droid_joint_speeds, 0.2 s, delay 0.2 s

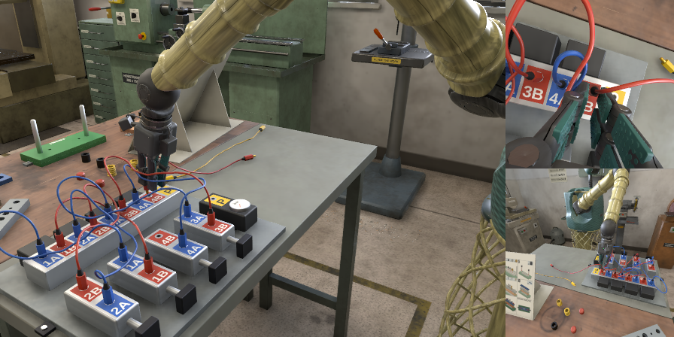R joints 125 -1 -52 101 52 -37 -1, 649 -678 107, 4 -27 -96, -95 -30 4, 14. Torso joints 635. Camera 1036 171 548, -57 -71 -42, -77 63 -1

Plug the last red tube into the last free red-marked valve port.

[0.00, 0.00, 0.00, 0.00, 0.00, 0.00, 0.00, 1.00, 0.000]
